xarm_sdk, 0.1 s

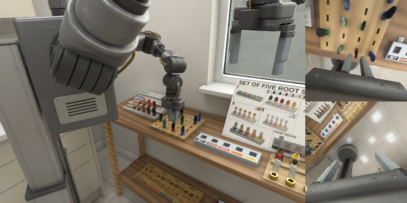R 430 -324 471, 0 0 -100, 0 -100 0, 110. L 453 120 90, 0 0 -100, 46 -89 -1, 25. Base. Camera 54 -639 584, 33 85 -41, 92 -38 -6
right.set_servo_cartesian([430.3, -324.1, 471.5, -180.0, 0.0, 0.0])
right.set_gripper_position(850)
left.set_servo_cartesian([453.5, 120.5, 90.0, -179.7, 0.1, 27.2])
left.set_gripper_position(191)
base.move(0.0, 0.0, 0.0)

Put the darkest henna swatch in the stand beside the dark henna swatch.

right.set_servo_cartesian([430.4, -324.4, 471.4, -179.9, 0.0, -0.1])
left.set_servo_cartesian([453.6, 120.3, 67.9, -179.7, 0.1, 27.2])
